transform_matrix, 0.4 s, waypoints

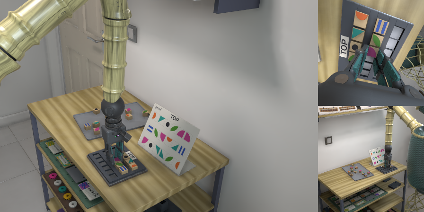R 475 -432 44, 1 0 -100, -82 57 -1, 25. Base. Camera -412 -933 825, 83 30 -47, 36 -93 4
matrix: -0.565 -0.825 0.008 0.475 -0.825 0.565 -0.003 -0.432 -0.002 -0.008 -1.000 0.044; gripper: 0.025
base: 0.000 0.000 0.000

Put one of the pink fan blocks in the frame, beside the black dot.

matrix: -0.566 -0.824 0.008 0.476 -0.824 0.566 -0.004 -0.433 -0.001 -0.009 -1.000 0.041; gripper: 0.015
